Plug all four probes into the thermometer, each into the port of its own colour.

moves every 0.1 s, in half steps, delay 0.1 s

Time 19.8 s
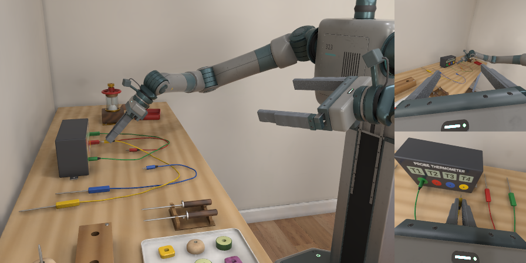C519 R414617574435575484477500597011e507576654 L539549448432513572565467568128e658582415

R468504499
hold
hold
hold
R502498501
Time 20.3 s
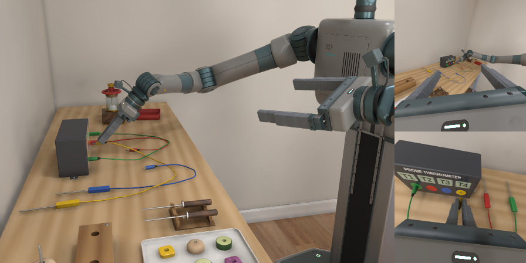C519 R409618573435574485477500597011e505575650 L539549448432513572565467568128e658582415

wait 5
R498498499
R496496499
R491496499
R487496498
R485498497
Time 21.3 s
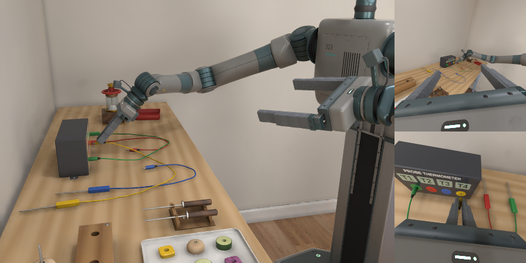C519 R407618573435574485478500597011e505575649 L539549448432513572565467568128e658582415

R484498495
R481496496
R478496496
R475496497
R474496496
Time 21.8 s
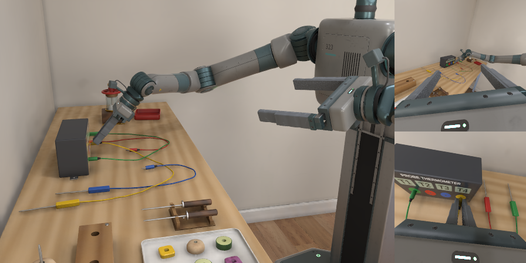C519 R404618572436575485477500597011e504574646 L539549448432512572566467568128e658582415

hold
R481494499
R481494499
hold
hold
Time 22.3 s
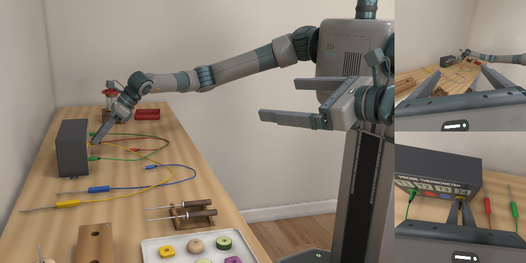C519 R403618572437576486477500597011e503573644 L539549448432512572566467568128e657582415

R486496499
R490496500
R497496500
R502496501
R503496502
hold
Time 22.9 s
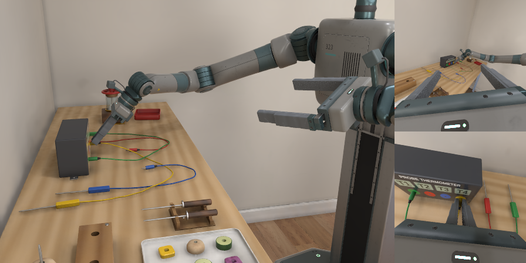C519 R403618572436575485478500597011e503574645 L539549448432513572565467568128e657582415

hold
hold
R503496500500500500519
hold
hold
hold
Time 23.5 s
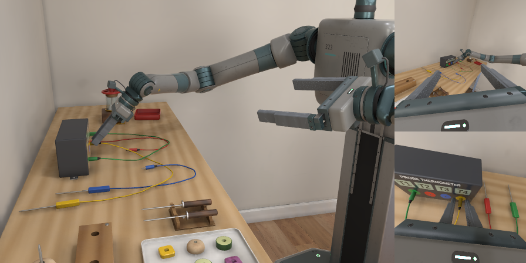C519 R404618572435575485478500597030e503574646 L539549448432513572565467568128e658582415

R505494504
R511484505
R527472507e507502515
R549460511
R575458515499502502500
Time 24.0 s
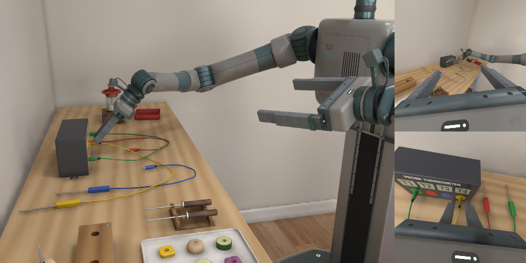C519 R407614573435575485477500597030e504574649 L539549448432513572565467568128e658582415

R599462518499506502500
R613476518500508500500
R620490518500508500500
R620504518500508500500
R617518519500506500500
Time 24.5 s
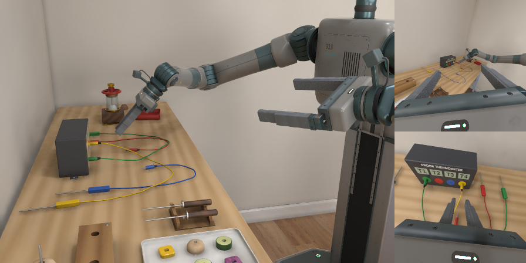C519 R430610576434574488482500598030e509575661 L539549448432512572565467568128e658582415

R601530517498506499500
R577540514
R549540508500504497500
R524532505501502498500
R509520501
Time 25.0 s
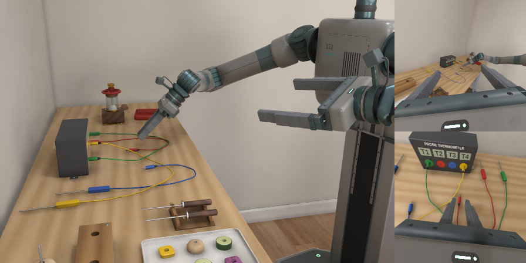C519 R444616579434574490485500599030e514578666 L539549448432513572565467568128e658582415

hold
hold
hold
hold
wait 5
R493508500500500500491e501512491
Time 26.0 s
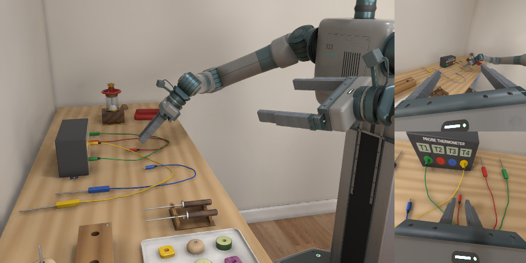C519 R445618579434574490485500599030e514579666 L539549448432513572565467568128e658582415

R484520498
R472536497
R466540495
R471536496
R480526497
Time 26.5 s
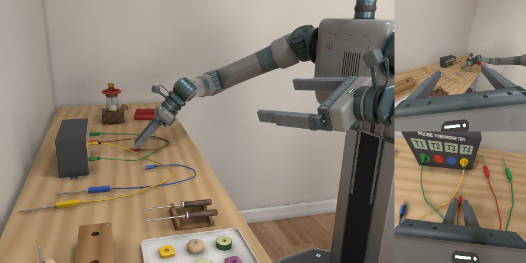C519 R440624578434574490485500599021e514581664 L539549448432513572565467568128e658582415

R490514500
hold
hold
R502498501500500500479
hold
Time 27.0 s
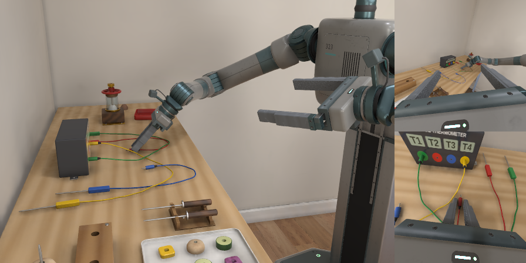C519 R438627578434574490485500599019e514583663 L539549448432513572565467568128e658582415

hold
hold
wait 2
R500484500
R498468499
R497444488500498500500
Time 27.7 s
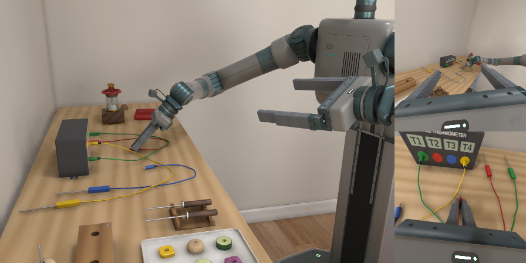C519 R438626577434574490485500599010e514582663 L539549448432513572565467568128e658582415

R493430472500496500500
R480436446500494500500
R468454425500494500500
R457478409500494500500
R448494408499492502500
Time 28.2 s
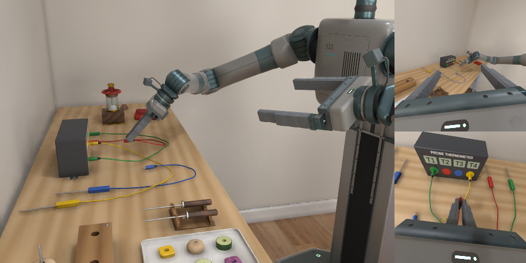C519 R433614566435575488482500598010e507578652 L539549448432513572565467568128e658582415

R439508414499492502500e477508406
R433516426499492502500
R431520442
R435516460
R449512478
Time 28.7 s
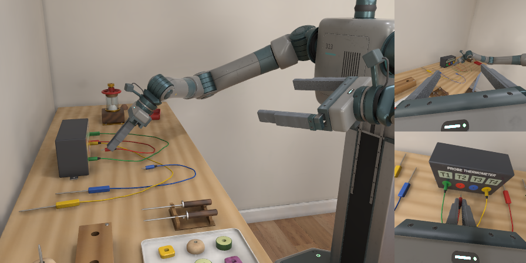C519 R420617551435575485478500597010e504579638 L539549448432513572565467568128e658581415

R467506491
R484500498
hold
hold
R500498503
hold
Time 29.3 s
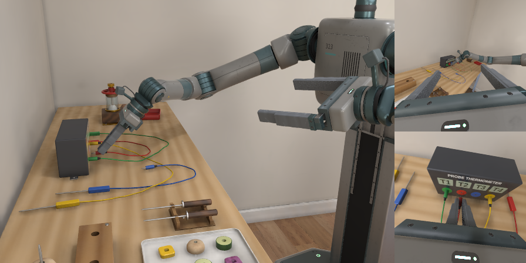C519 R415618549435574485477500597010e502578632 L539549448432512572565467568128e658581415

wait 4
R499498502
R494498501
R490496500
R488496499
R487496498
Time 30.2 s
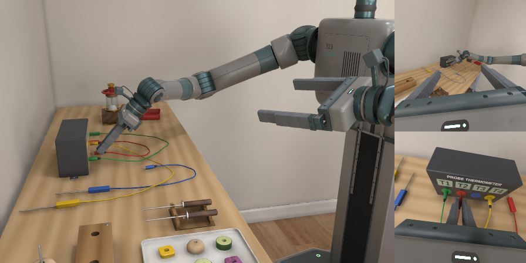C519 R413618549435574485477500597010e502577631 L539549448432512572565467568128e658581415

R484496498
R481496499
R477496498500500500500
R474496496
R474496496
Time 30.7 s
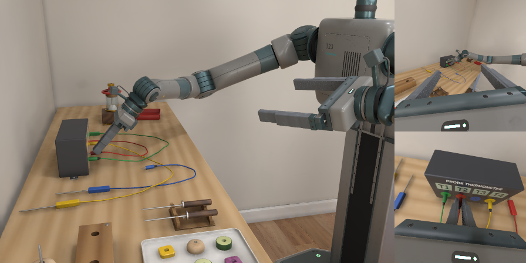C519 R410618548436576485477500597010e501576628 L539549448432512572566467568128e658581415

R474496496
R475496497
hold
hold
hold
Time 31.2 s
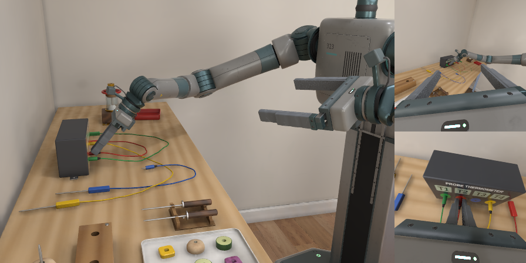C519 R409618548437576486477500597011e501575626 L539549448432512572566467568128e658581415

R486496499
R490496500
R496496502
R502496504
hold
hold
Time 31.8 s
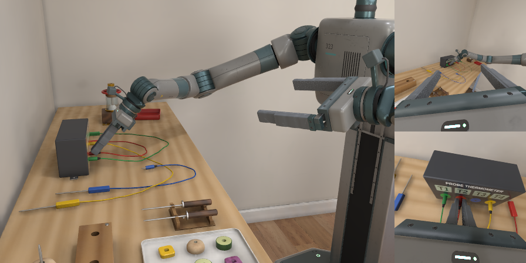C519 R409618548436575485477500597010e501575628 L539549448432512572565467568128e658581415

hold
R502496501499500502519
hold
hold
hold
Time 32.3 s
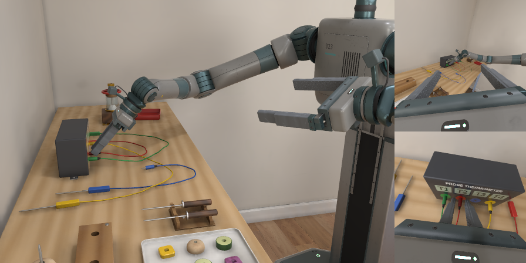C519 R409618548435575485477500597029e501576628 L539549448432512572565467568128e658581415

R503498502
R510490503
R520478503
R543466502e502502514
R567460500500498500500e503504522
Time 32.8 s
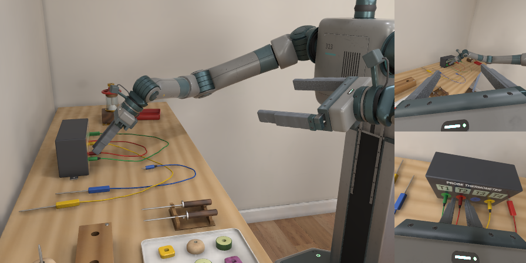C519 R412615548435575485477500597029e501575630 L539549448432512572565467568128e658581415

R592464496500494500500e508510530
R609468493500492500500e510512534
R623478488500490500500
R627488486500490500500
R629500483501488498500
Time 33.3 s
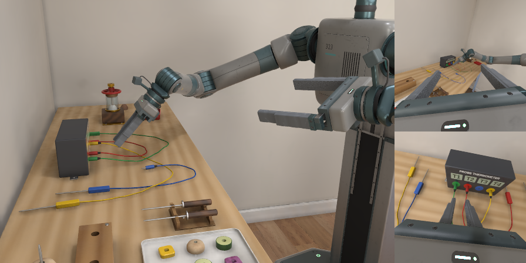C519 R434609546436574481472500596029e503578638 L539549448432512572566467568128e658582415

R626506483501488498500
R623516484501488498500
R616524483498490499500e519536504
R596534484498492499500
R571536488
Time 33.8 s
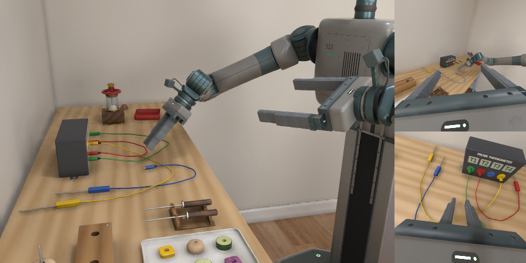C519 R459613542437574476465500594029e507584640 L539549448432512572566467568128e658582415

R541532491
R520524497
R507516500
hold
hold
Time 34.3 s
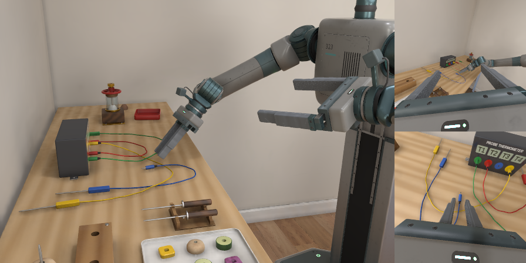C519 R464618541438574476464500593029e509587640 L539549448432512572565467568128e658582415

hold
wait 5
R491508499500498500500
R482518494
R470534490
R467540488
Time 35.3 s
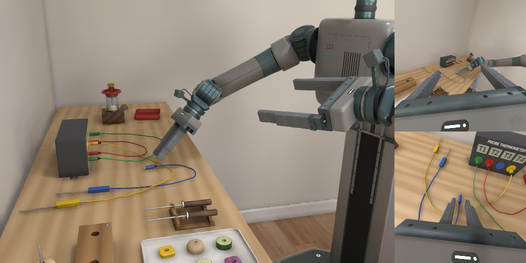C519 R462621540438575475463500593029e509588639 L539549448432512572565467568128e658582415

R470536490
R479526492
R490514497
hold
hold
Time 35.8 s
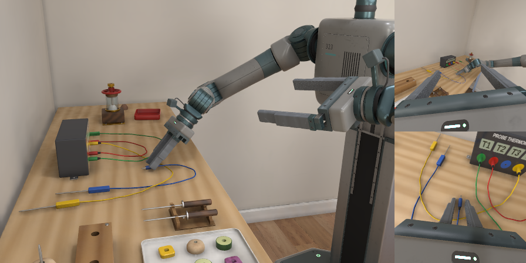C519 R457626538438575475463500593029e509589638 L539549448432512572565467568128e658582415

R500498503500500500471
hold
hold
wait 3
R502482501
R499466504
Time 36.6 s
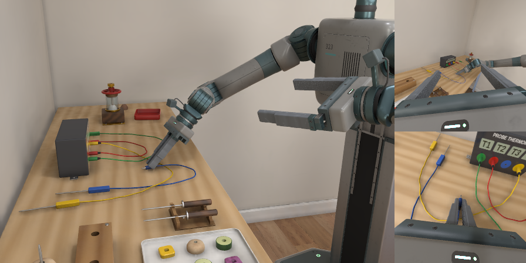C519 R457626538438575475463500593011e509589638 L539549448432512572565467568128e658582415

R485444517500502500500
R468432531500504500500e485468511
R445436549500506500500
R427452563500510500500
R415472572500512500500
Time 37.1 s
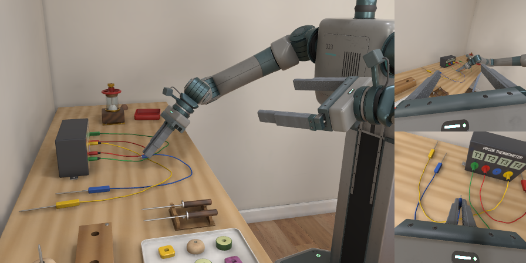C519 R451615543438575477465500594011e506582641 L539549448432512572565467568128e658582415

R408486572500512500500
R403496568499512502500
R401504564499512502500
R399512557500512500500e497494500
R399516547502510501500
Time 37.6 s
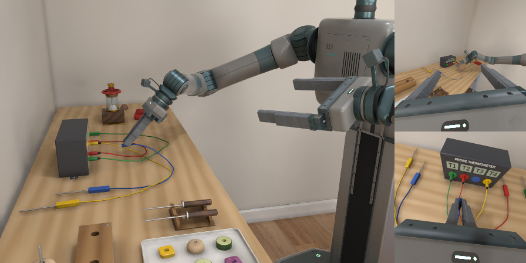C519 R433614555436575482473500596011e505578646 L539549448432512572565467568128e658582415

R406520530
R417520516
R440512504
R461506499499500502500
hold
